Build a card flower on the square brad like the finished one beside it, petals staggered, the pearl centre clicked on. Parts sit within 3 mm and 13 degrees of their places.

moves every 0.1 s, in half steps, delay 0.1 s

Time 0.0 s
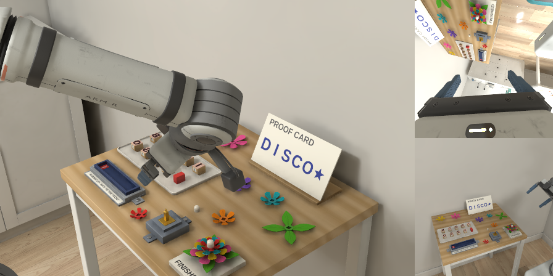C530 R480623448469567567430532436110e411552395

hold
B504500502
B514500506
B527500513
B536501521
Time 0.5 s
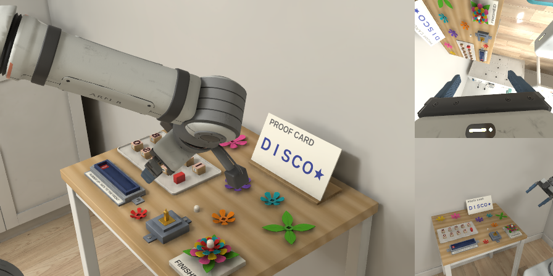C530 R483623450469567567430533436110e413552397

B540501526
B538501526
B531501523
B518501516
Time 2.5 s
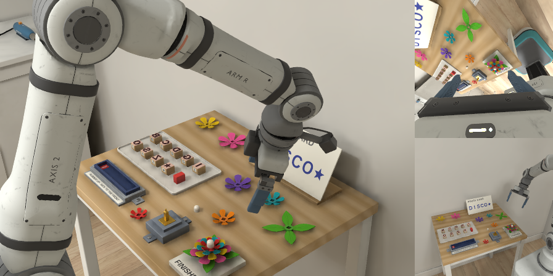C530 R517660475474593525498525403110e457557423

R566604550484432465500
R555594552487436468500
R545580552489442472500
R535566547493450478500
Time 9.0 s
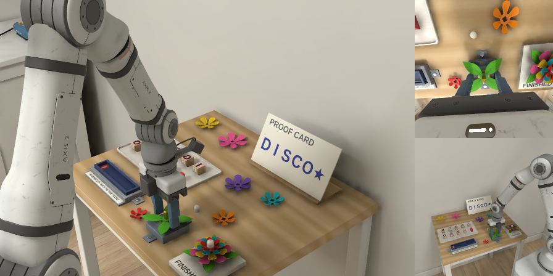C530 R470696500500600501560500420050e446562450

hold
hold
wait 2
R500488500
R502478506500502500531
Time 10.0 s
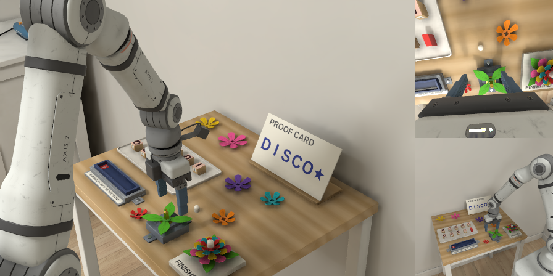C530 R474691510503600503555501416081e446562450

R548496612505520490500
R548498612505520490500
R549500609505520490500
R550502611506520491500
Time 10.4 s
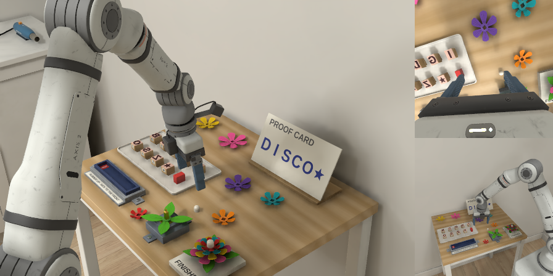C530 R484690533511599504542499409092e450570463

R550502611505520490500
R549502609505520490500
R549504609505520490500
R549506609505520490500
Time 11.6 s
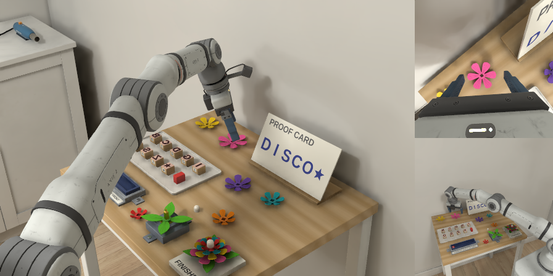C530 R510694591530595501505499400092e461627502

R505496508
hold
R501500502500500500500
hold
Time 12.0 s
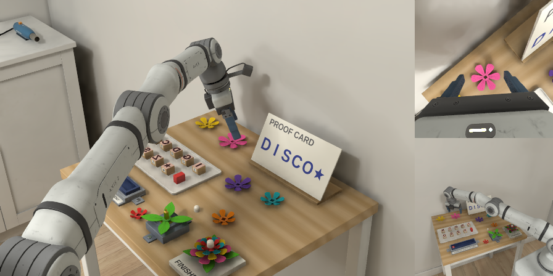C530 R511694592531595502505500400092e461635503

hold
R493520497500498500500
R488540493500496500500
R490544495
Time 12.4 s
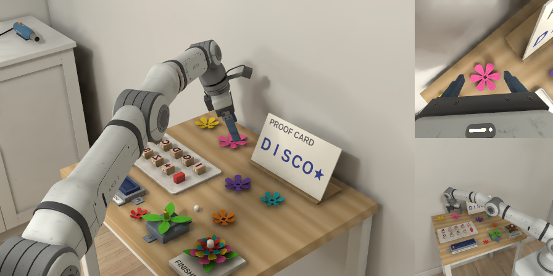C530 R510696592531595502506500400092e461634503

R496532498500498500492
R500520500
R500510500
R500504500
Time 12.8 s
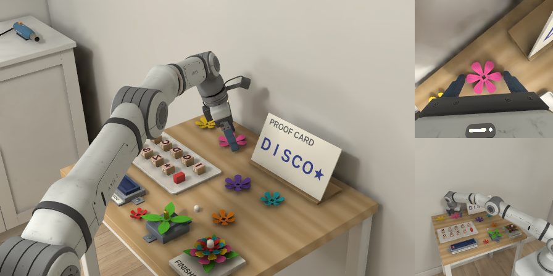C530 R509702591531595502507500400085e461632503

hold
hold
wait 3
R500500500500500500497
hold
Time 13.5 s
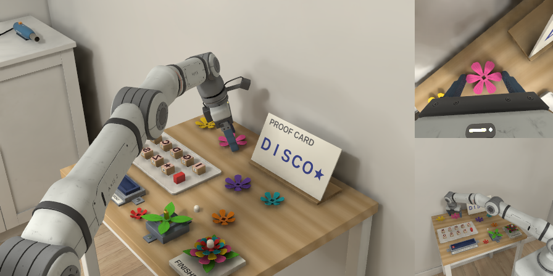C530 R509703591531595502507500400084e461632503

hold
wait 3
R499492498
R499486498
R496478491500496500500
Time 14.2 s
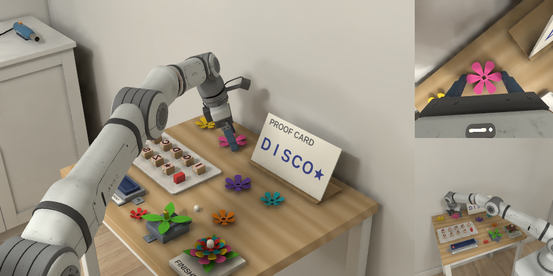C530 R509703591531595502507500400081e461632503

R491474479500488500500
R483470463500478500500
R477474446500472500500
R470478431500466500500
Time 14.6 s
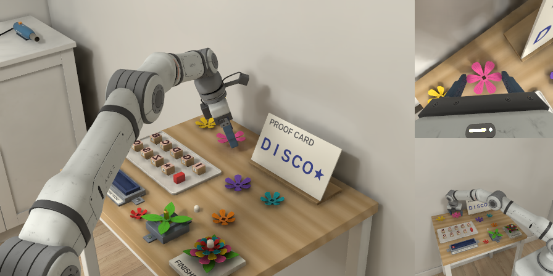C530 R508698588531595505515500401081e460619500

R466478422500462500500
R464478419498460501500
R464482419498458501500
R464484419498458501500
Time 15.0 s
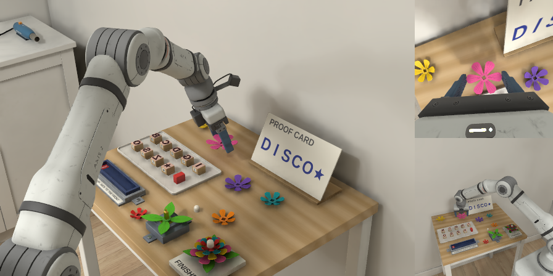C530 R501693573529595513541500409081e456594487

R464486419498460501500
R464486419498460501500
R465486420498460501500
R465486420500460500500
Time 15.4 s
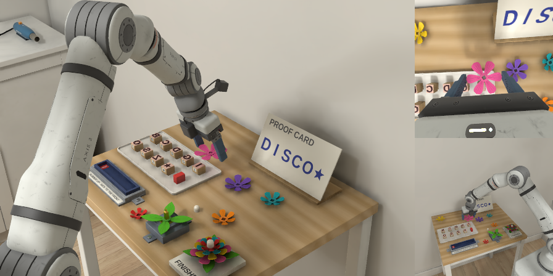C530 R494690556524595521566500425081e453579474

R465488420500460500500
R464488419500460500500
R465488420497460499500
R465490420497460499500
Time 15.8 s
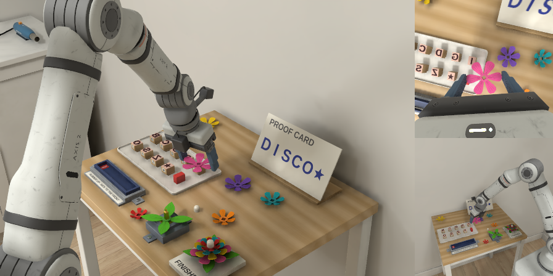C530 R487687540517595527585500447081e450568460

R463492421498458501500
R464492419500458500500
R467494419500460500500
R465496420498460501500
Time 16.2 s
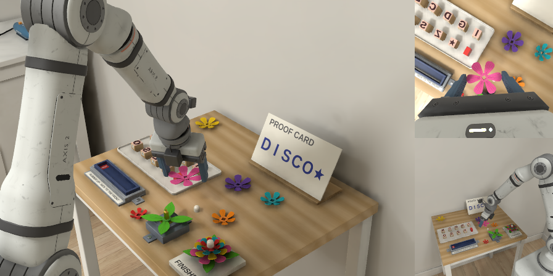C530 R479685523508595531596500474081e446561447

R466498422498460501500
R469498430499462498500
R474500441499468498500
R481502460500478500500
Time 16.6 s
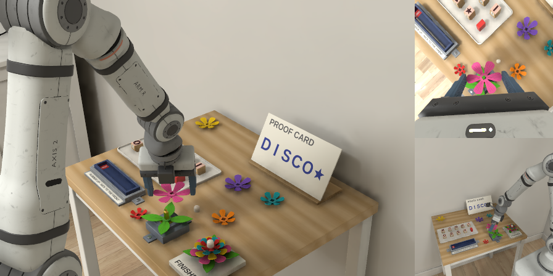C530 R472684507500595532600500501081e443557436

R489504476498486501500
R495502489
hold
R500500500
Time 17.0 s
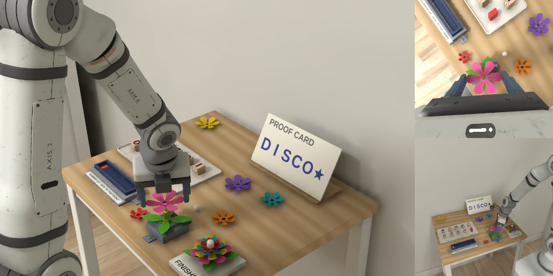C530 R469685501496595531599500513081e442556433

hold
R500502500
R500510500
R500520500499500503500
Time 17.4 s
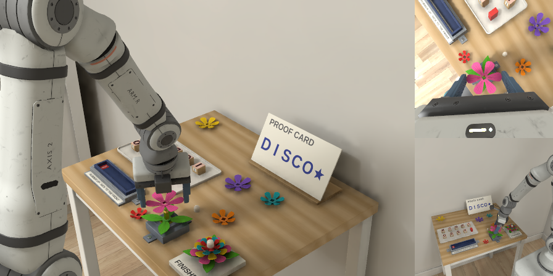C530 R469685501496595531599500512081e442556433

R502524499
R502524499500500500500
R500522500
R498518501
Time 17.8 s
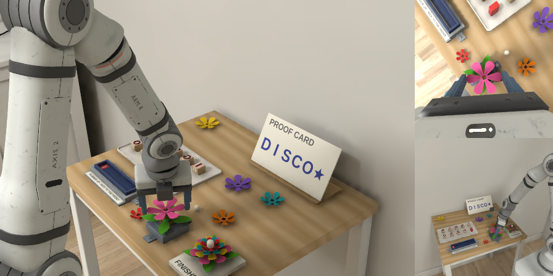C530 R470690501495595531599501512081e444557437

R500516500
R499516498
R500512500
R500508500
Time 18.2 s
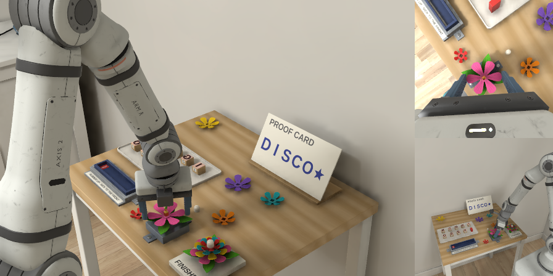C530 R470694501495595531599501512081e446559440

hold
hold
hold
R500500500500500500510
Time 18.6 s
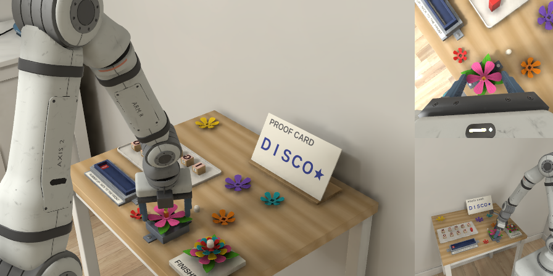C530 R470694501495595531599501512081e447559441

hold
hold
hold
hold
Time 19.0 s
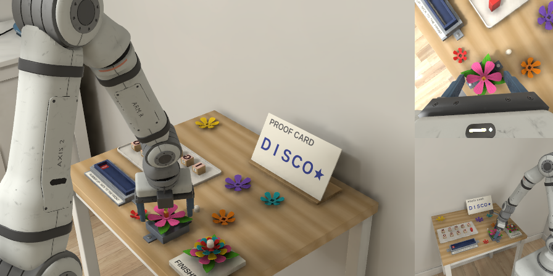C530 R470694501495595531599501512091e447559441

hold
R500492500
R500482504500500500487
R505474530
R509472561503504501500
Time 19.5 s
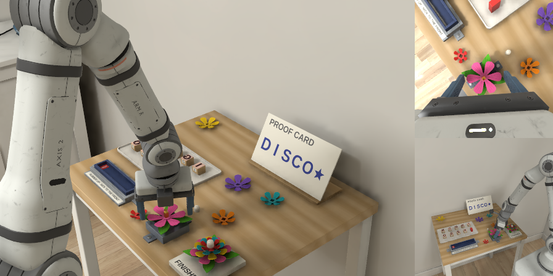C530 R470693502495595531599501513091e446558440

R514480591503506501500
R516488609503506501500
R518494620502506499500
R518496620502506499500
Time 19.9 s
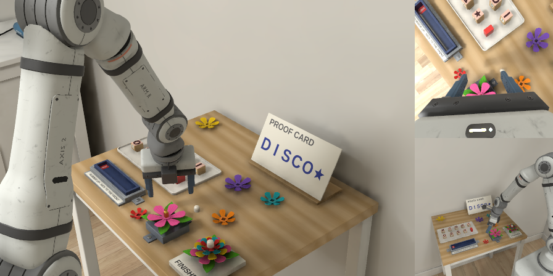C530 R472689518496595532600501509078e447561446

R518498617503506501500
R518500617503506501500
R518502620504506500500
R517502618504506500500
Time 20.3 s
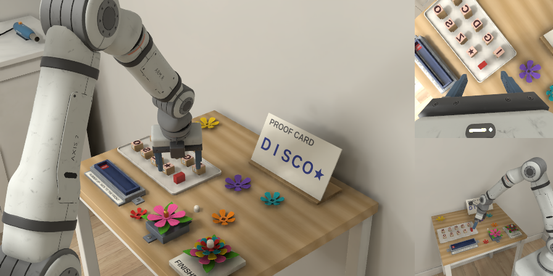C530 R476688543498594533600501505078e450569461

R518504617504508500500
R517504618503508501500
R518504620503506501500
R518504620504506500500
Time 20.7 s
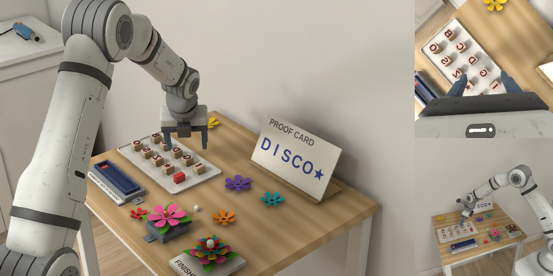C530 R479689567499594534600501500078e453580475

R518506617504506500500
R517508618503506498500
R519508614503506498500
R516508609504506500500
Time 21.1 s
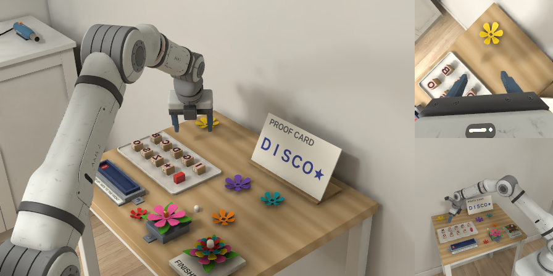C530 R483691592501593536600500496078e455597490

R513506589503506501500
R511506569
R508504545502502499500
R505502526
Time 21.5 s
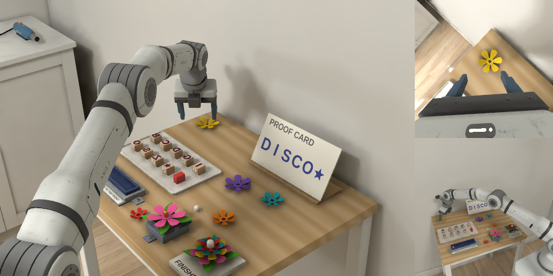C530 R486692610503593536600500492078e457621501

R502498511
hold
hold
hold
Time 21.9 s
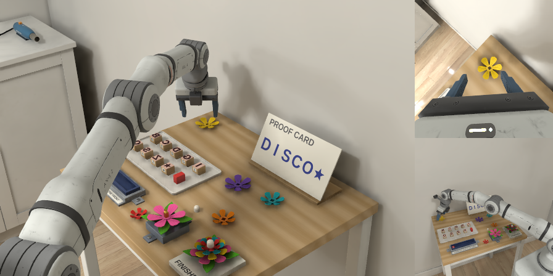C530 R487693614503593537600500491078e457628503

hold
hold
B506500500
B516500500
B522500500
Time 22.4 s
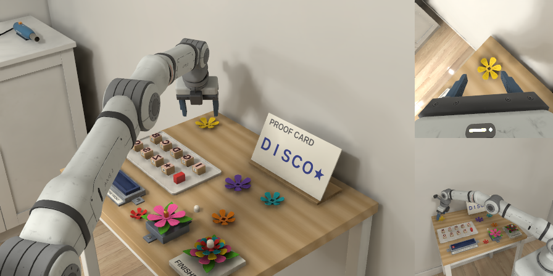C530 R488692614504593537600500491078e458628504

B521500500
B513500500
hold
hold
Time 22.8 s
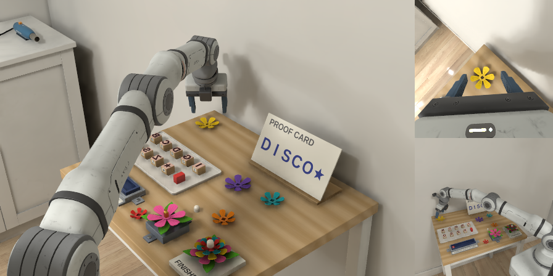C530 R493693620503593537600500491078e463628509

hold
hold
hold
R492522495500498500500
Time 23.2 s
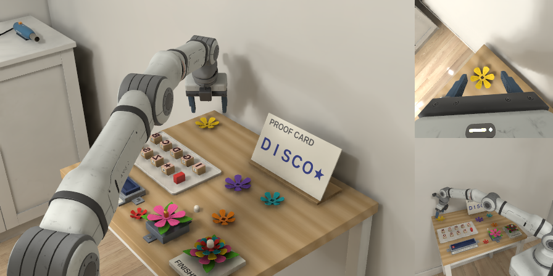C530 R493693619503593537600500491078e463628509

R488544493
R490548495500498500500
R496532498502500499492
R499520498
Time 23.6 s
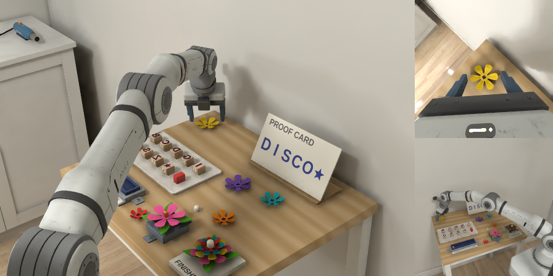C530 R491700619503593537600500493078e463627509

R500510500500500500500
hold
R500502500
hold
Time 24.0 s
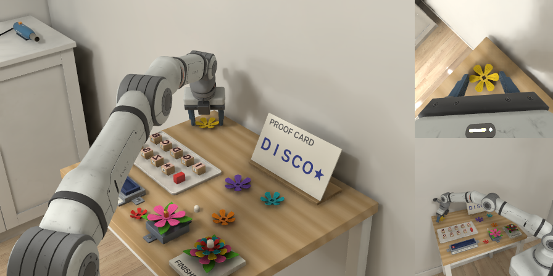C530 R491702619503593537600500493070e463628510

hold
hold
hold
R500498500500500500497
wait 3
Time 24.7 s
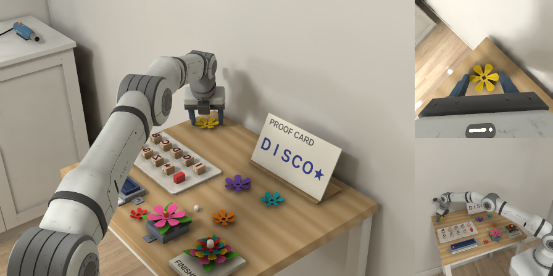C530 R491702619503593537600500493067e463628510

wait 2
R500490500
R500480496
R495472474500508500500
R490470447500520500500
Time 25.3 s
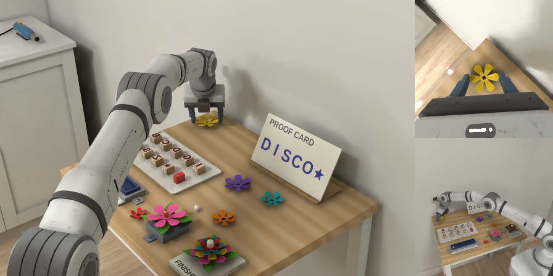C530 R491700618503593537600500492067e463627509

R484470420500528500500
R482472402500532500500
R480476389500536500500
R479478383498538501500
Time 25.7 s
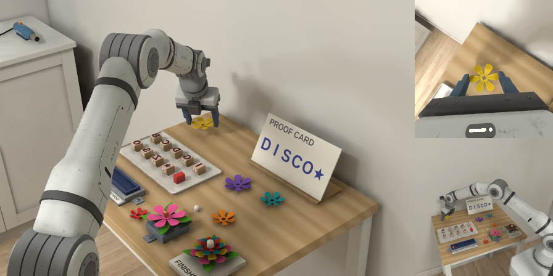C530 R488694601511592536596500472067e459603500

R479480380498538501500
R481482382498538501500
R481484382498540501500
R479486383497540499500
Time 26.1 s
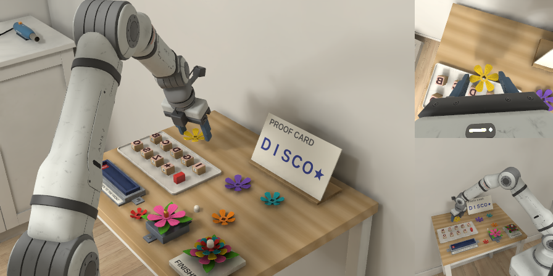C530 R484690577520592533585501447067e453583486

R479488380497540499500
R479488380498540501500
R481488379498540501500
R481488382498540501500
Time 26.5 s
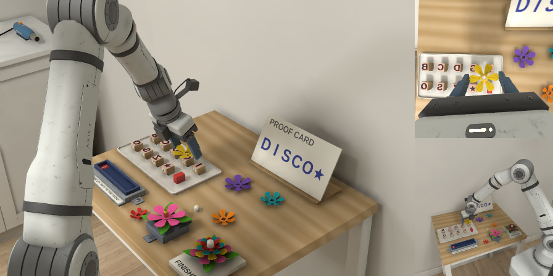C530 R480687553528592526566501425067e448570472

R479490380497540499500
R479492380497540499500
R481494379498540501500
R482494380498540501500
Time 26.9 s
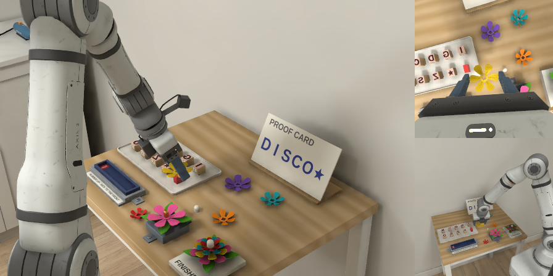C530 R475685528534593517543501410067e443562458

R482496383498540501500
R482500395497536499500
R487502420497526499500
R492504448497518499500
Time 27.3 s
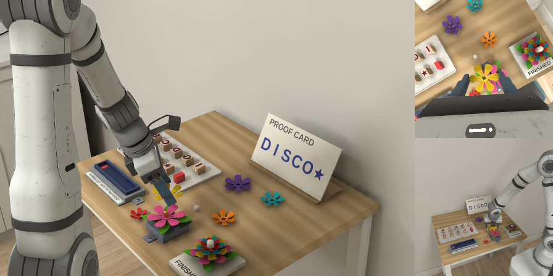C530 R471684505537593507518501402067e440557445

R496502476498510501500
hold
hold
hold
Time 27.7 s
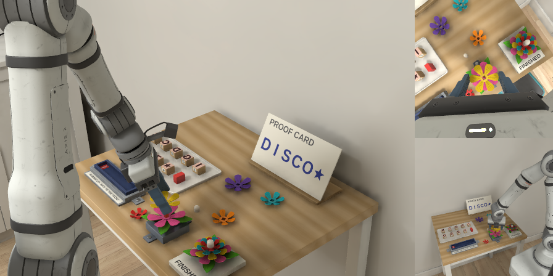C530 R471684500537593504512500401067e439556441

R500510500
R499520498
R499526498497500499500
R500524500
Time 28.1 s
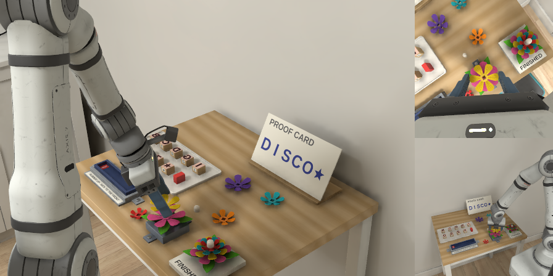C530 R471687500537593504512500401067e439556444

R500522500
R500522500
R500516500
R500510500
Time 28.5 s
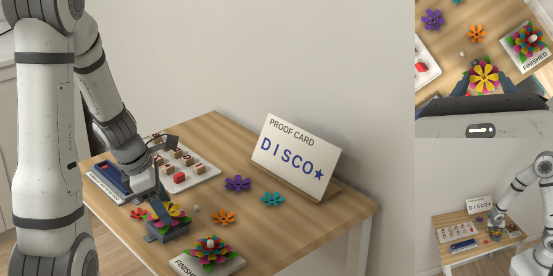C530 R471692500537593503512499401067e440558449

hold
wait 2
R500498500500500500510
hold
hold
